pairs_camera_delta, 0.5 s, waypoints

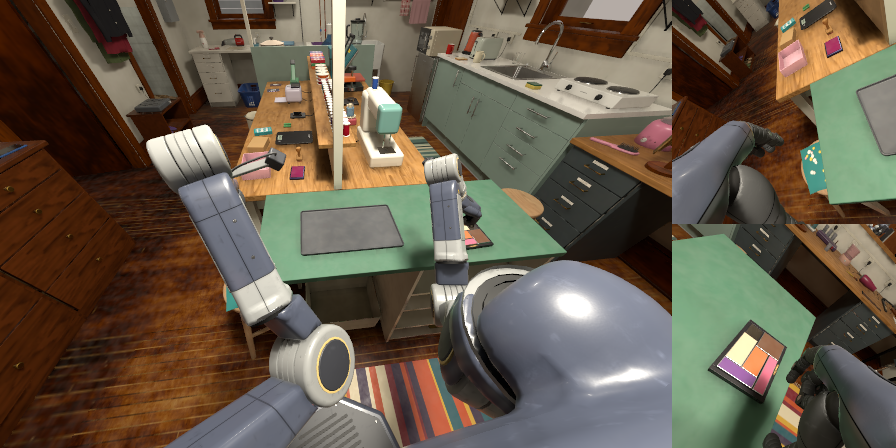R 353 0 684, 0 70 71, 98 -13 13, 40, tips 15 9 115, 15 84 117, 6 43 74, -10 40 66, -22 39 60. L -207 -7 489, 0 70 71, 45 63 -63, 96, tips 15 12 123, 21 -106 124, 4 -106 125, -13 -107 122, -28 -104 102. Camera 616, 0 -70 -71

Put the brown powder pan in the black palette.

done
